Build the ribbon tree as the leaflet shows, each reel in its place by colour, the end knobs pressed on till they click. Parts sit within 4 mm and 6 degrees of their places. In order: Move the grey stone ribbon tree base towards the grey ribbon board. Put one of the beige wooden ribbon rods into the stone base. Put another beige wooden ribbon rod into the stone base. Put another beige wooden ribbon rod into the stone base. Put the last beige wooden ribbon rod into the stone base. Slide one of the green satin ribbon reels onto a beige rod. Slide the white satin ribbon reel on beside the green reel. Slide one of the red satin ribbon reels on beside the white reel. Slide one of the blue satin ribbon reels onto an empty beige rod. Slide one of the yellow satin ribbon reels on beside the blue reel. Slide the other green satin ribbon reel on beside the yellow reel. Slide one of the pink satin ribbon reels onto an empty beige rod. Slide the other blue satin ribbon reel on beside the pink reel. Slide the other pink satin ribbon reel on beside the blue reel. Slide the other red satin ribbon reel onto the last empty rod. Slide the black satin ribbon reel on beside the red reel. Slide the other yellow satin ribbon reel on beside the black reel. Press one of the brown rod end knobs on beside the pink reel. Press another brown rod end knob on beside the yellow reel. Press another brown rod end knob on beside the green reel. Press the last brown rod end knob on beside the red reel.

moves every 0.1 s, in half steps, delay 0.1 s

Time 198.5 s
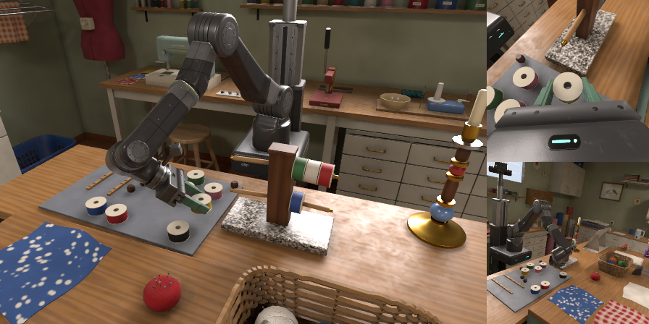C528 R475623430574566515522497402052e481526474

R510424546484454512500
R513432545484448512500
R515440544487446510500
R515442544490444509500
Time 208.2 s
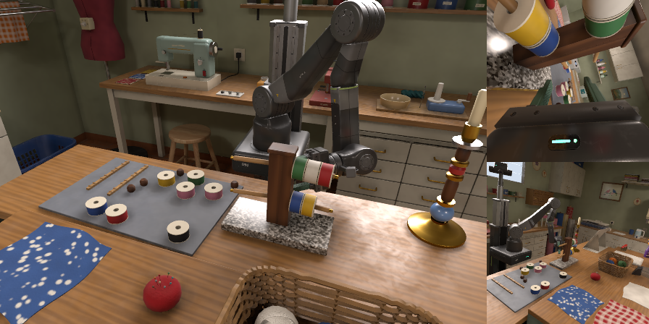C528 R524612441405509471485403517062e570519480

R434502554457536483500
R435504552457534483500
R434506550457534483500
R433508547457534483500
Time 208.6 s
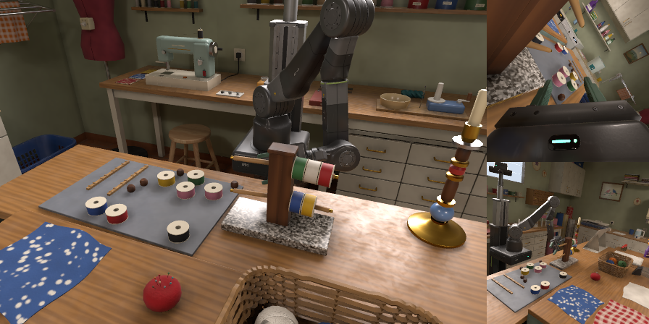C528 R509613454402517495483418555062e562515480

R434510545457534483500
R432512544457534483500
R432512540457534483500
R432514540457534483500
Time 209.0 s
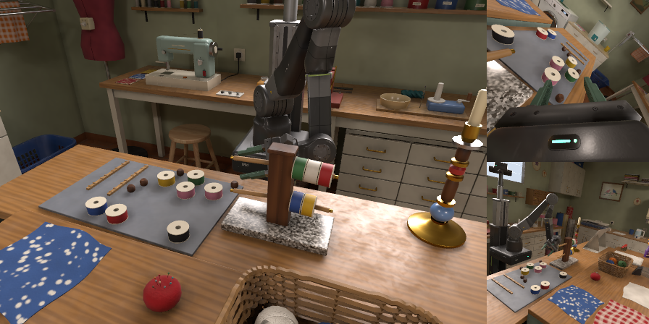C528 R494615463405530512492442581062e550510481

R432514535456534485500
R431516533456534485500
R432516529457532483500
R433516527457532483500
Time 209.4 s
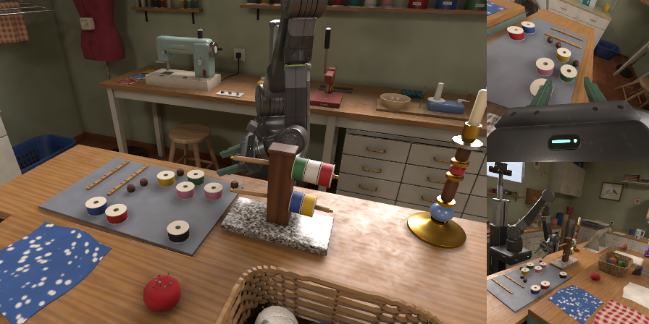C528 R480618471415546523510471595062e534505484

R434516525461530485500
R440514522470522489500
R447510516481514494500
R462506512490508498500
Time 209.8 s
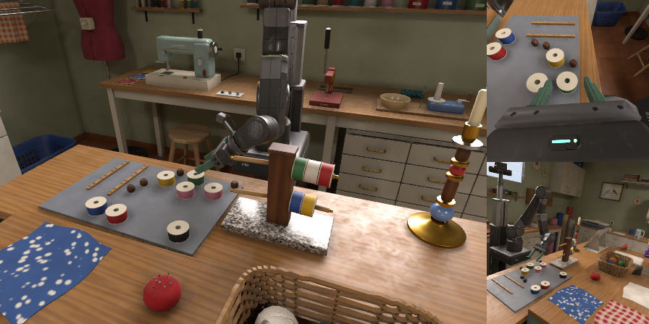C528 R465622476426562525529496596062e519501490

R477504507496502498500
R489502504
hold
R500500500
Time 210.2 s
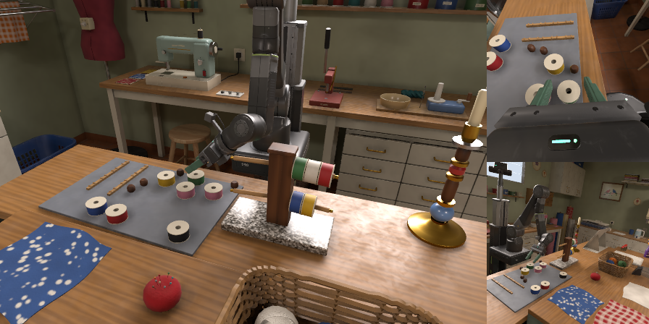C528 R459623478428564525533500595062e514500491

hold
R499500502
hold
hold
hold
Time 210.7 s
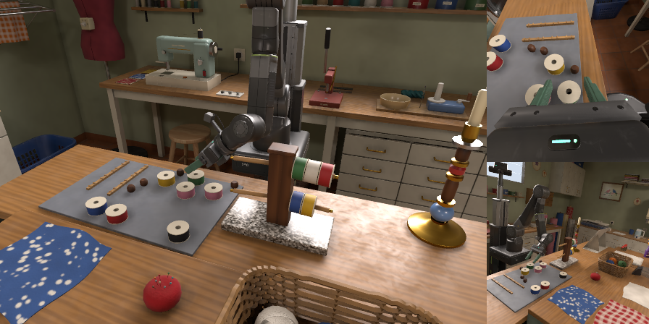C528 R459623477428564525532500595062e514501491

hold
hold
R504500502
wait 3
R502512501
R502528501
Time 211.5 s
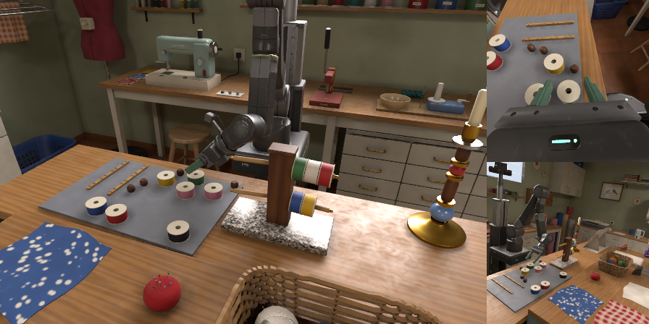C528 R460624478428564525532500595062e514501491

R499542502
R499546502
R500536500
R502522501
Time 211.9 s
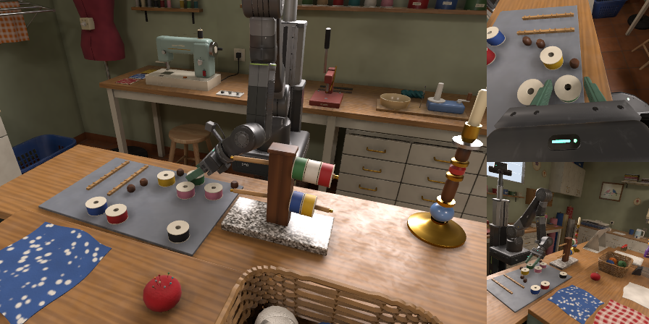C528 R460632478427564525532500595062e511506483

R501510503
hold
hold
R499500502500500500460
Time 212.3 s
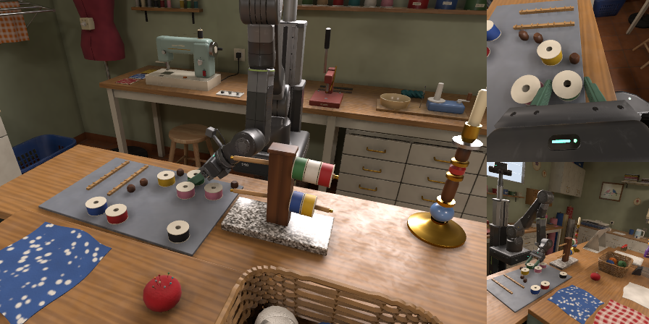C528 R460635477428564525532500595062e510509480

R500500500500500500460
R502500501500500500460
R501500503500500500460
R501500503500500500490
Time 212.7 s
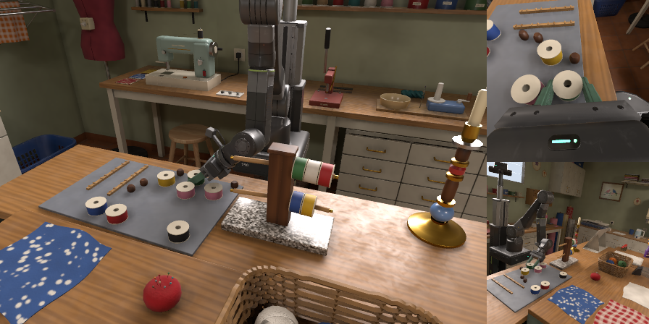C528 R460635477428564525532500595052e510509480

R499500502500500500490
R499500502500500500490
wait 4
R500486500
R502470501
R507462503
R517462505
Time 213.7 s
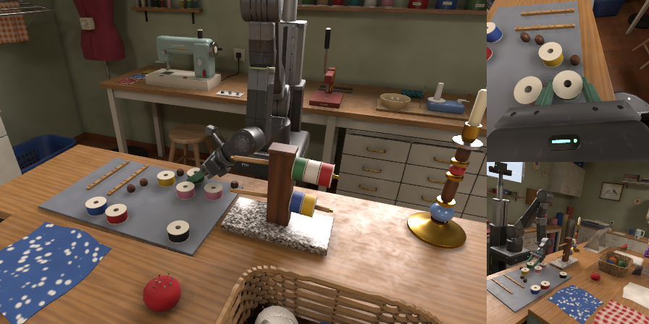C528 R460632477428564525532500595052e511507483

R537462505505496502500
R556460503515490507500
R573460493526480510500
R582460484536472514500
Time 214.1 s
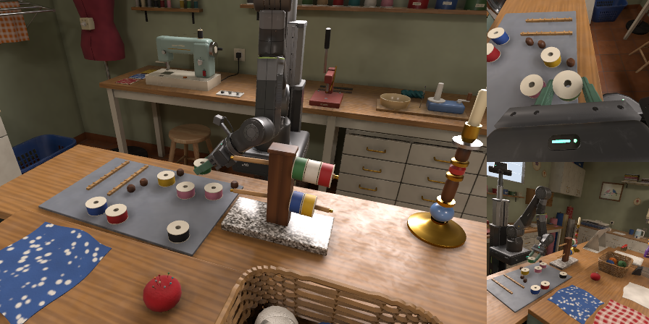C528 R465625478426563525530497595052e520501489

R585464476541468516500
R583468471544468515500
R582474464545468516500
R581478460543468517500
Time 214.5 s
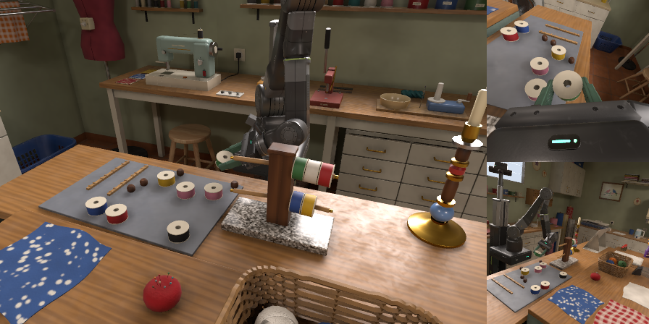C528 R483617474416548523511474596052e538503488

R582482458543468517500
R581484455544468515500
R579488450544468515500
R577492449541466516500
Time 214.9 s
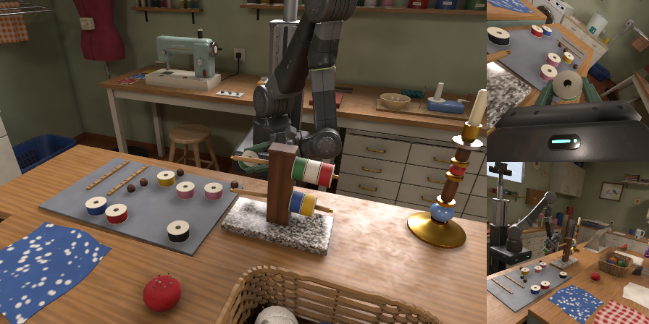C528 R501612465406531514494444583052e555509485

R578496447541466516500
R579498445543468517500
R579502445544468515500
R579506445542466514500
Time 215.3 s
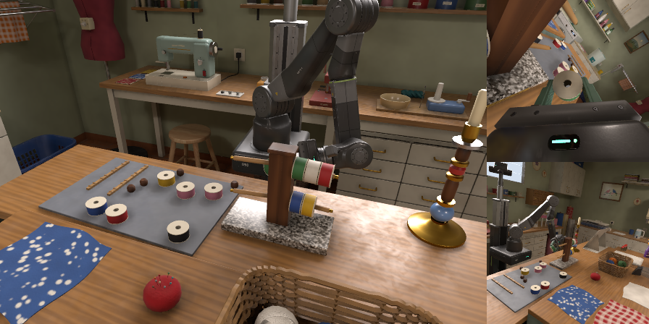C528 R520611452401516497484417554052e569516483

R577508445542466514500
R578510443542466514500
R578514443541466516500
R577518445541468516500
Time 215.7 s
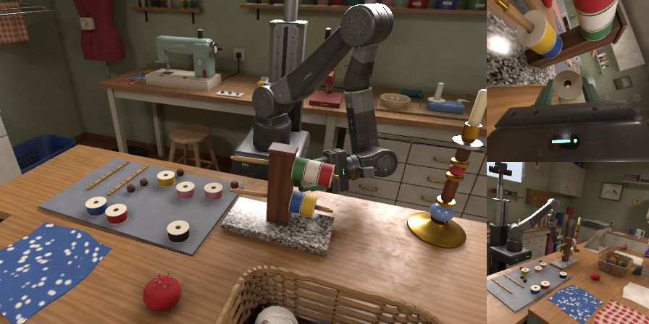C528 R538613439403510476485403521052e579523483

R575522446540470513500
R571524448536472512500
R561522457525480509500
R547520468514488504500
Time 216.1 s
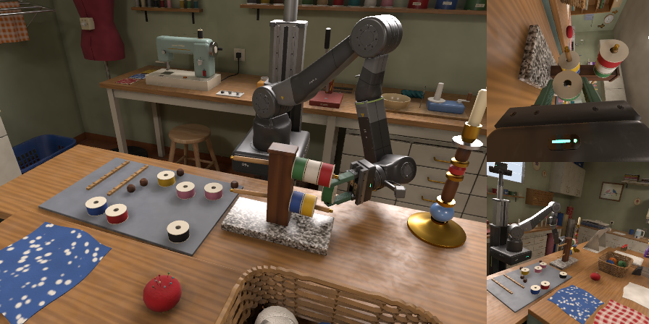C528 R554617427410509458495401489052e586529482

R529514480506494501500
R516508488
R507504494
R501502498
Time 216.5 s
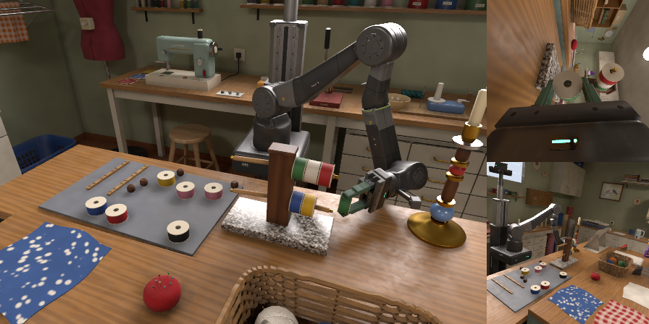C528 R562621422412510454497402482052e589534481

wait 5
R497498501
hold
hold
hold
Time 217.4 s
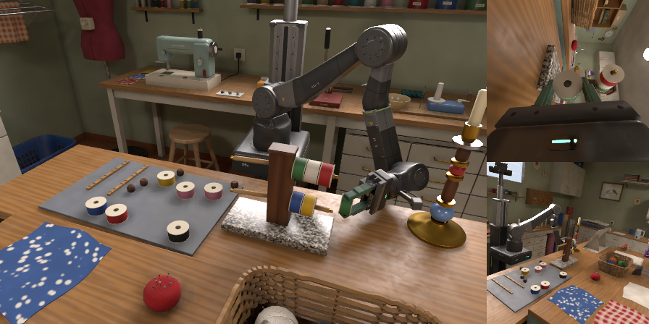C528 R562621422412511454497402483052e589534481

R493496490
R488492477
R480490461500502500500
R476486450499502502500
R474486451
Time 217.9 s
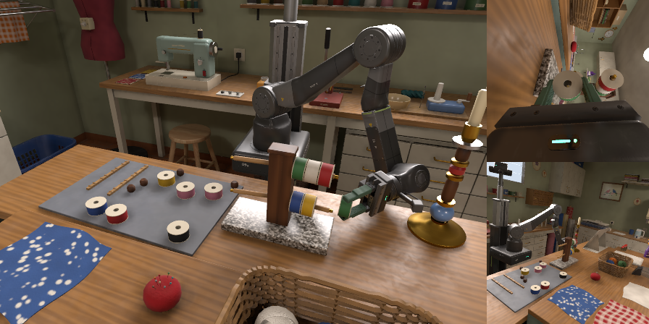C528 R560620417412511455497402482052e587534478

R474488460
R477492479500500500500
R477494497
R480496506
